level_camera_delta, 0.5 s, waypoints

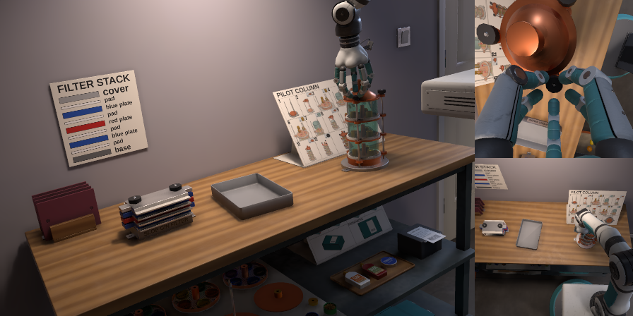R 349 243 1433, 10 98 17, -25 19 -95, 34, tips 0 -25 147, 24 -8 146, 15 20 146, -15 20 146, -24 -8 146. Base. Camera 515, -3 28 96, 99 12 0

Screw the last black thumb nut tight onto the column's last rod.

R502514502489392482499t500500500i500500500m500500500r500500500l501501500 B500500500
